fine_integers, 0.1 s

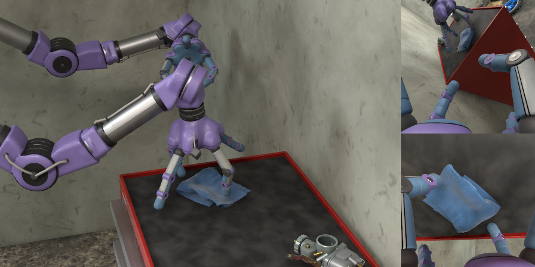R 708 -291 45, 14 2 -99, -63 77 -7, 127, tips 0 -73 179, 146 0 157, 0 74 179, -144 0 159. L 720 104 128, -5 -96 -28, -99 7 -7, 60, tips 0 40 179, 146 0 157, 0 -40 179, -146 0 158. Camera 533 -1660 905, 11 88 -47, 99 -12 0
70814,-29080,4546,-10213,28237,-433,12738,0,-7343,17875,14563,10,15740,-12,7355,17874,-14393,-2,15949,72011,10444,12839,13255,-15094,10769,5956,0,3966,17902,14562,0,15740,24,-3951,17860,-14594,1,15765

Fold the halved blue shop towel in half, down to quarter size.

70917,-29095,4547,-10223,28218,-447,12780,0,-7374,17876,14570,11,15731,-12,7411,17874,-14640,-3,15775,72006,10424,12831,13259,-15098,10770,6037,0,3975,17901,14566,0,15734,17,-3962,17855,-14619,1,15778
